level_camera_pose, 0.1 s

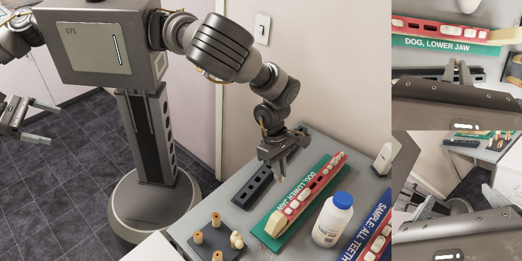R -451 512 624, 84 52 15, 8 15 -99, 110. L 219 660 531, 19 95 -25, -81 1 -59, 12. Base. Camera 764, -3 66 75, 100 5 0
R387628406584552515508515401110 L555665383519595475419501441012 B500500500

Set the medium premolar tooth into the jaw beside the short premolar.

L563665384525595481448497414000
